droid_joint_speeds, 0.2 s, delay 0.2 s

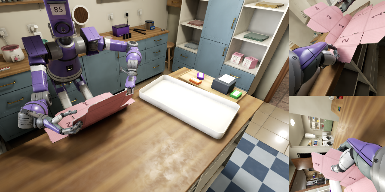R joints 80 13 14 67 74 -71 61, 718 -185 144, 19 95 26, 87 -4 -49, 41, tips 15 19 125, 21 74 125, 4 75 125, -12 75 121. L joints 95 68 -67 110 80 -40 -2, 552 206 -8, 16 -14 -98, -74 64 -21, 0, tips 33 -78 94, 30 -116 119, 6 -40 64, -10 -38 59. Torso joints 303. Base. Camera 1333 -301 685, -62 51 -60, 62 78 3

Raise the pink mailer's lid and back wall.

[-0.07, 0.02, 0.11, 0.04, 0.33, -0.20, -0.78, 0.58, 0.000, 0.000, 0.000, 0.000, 0.000, 0.000, 0.000, 0.000, 0.000, 0.000, 0.000, 0.000, 0.00, 0.00, 0.00, 0.00, 0.00, 0.00, 0.00, 1.00, 0.000, 0.000, 0.000, -0.001, 0.017, 0.003, 0.000, 0.000, 0.000, 0.000, 0.000, 0.000, 0.000, 0.000, 0.000, 0.00]
